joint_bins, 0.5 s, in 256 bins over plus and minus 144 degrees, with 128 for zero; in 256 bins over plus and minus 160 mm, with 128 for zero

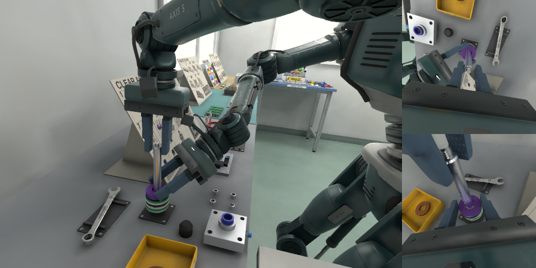R joints 71 -8 -110 69 13 -42 -92, 531 207 849, 68 49 -55, 59 -81 0, 47. L joints 98 36 -108 83 97 -77 -46, 534 208 943, 0 1 -100, 100 -1 0, 25. Torso joints 411. Base. Camera 376 608 1143, 16 -92 -37, -98 -20 7

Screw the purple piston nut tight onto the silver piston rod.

128 128 128 128 128 128 128 87 127 128 130 128 126 127 72 58 129 128 128 128
